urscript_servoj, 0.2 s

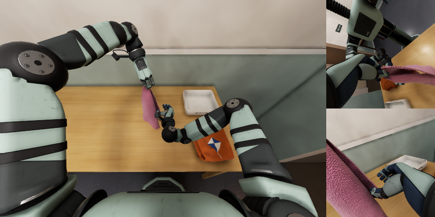R joints 90 14 48 118 -57 94 -32, 516 12 241, 67 61 -41, 67 -74 -1, 34, tips 12 16 104, 18 63 105, 3 62 105, -11 63 102. L joints 132 8 37 61 10 -96 -148, 511 68 414, 13 -21 -97, 94 35 6, 0, tips 17 -35 106, 17 -46 107, 6 -42 106, -10 -38 102. Torso joints 812. Base. Head 0 52. Camera 131 0 738, 61 0 -79, 0 -100 0
servoj([1.5718, 0.2521, 0.8301, 2.0518, -0.9984, 1.6406, -0.5579]) # right
rq_move(147) # right
set_thumb([0.012, 0.016, 0.104]) # right
set_index([0.018, 0.063, 0.105]) # right
set_middle([0.003, 0.062, 0.105]) # right
set_ring([-0.011, 0.063, 0.102]) # right
servoj([2.3007, 0.1385, 0.6401, 1.0660, 0.1735, -1.6780, -2.5915]) # left
rq_move(255) # left
set_thumb([0.017, -0.035, 0.106]) # left
set_index([0.017, -0.046, 0.107]) # left
set_middle([0.006, -0.042, 0.106]) # left
set_ring([-0.010, -0.038, 0.102]) # left
set_torso([0.812])
set_base([0.000, 0.000, 0.0000])
set_head([0.0004, 0.9082])

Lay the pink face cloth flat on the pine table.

servoj([1.5083, 0.2730, 0.8833, 1.9987, -0.9986, 1.5914, -0.6170]) # right
rq_move(146) # right
set_index([0.017, 0.063, 0.105]) # right
set_thumb([0.016, -0.063, 0.093]) # left
set_index([0.016, -0.029, 0.100]) # left
set_middle([0.004, -0.033, 0.102]) # left
set_base([0.000, 0.000, -0.0001])
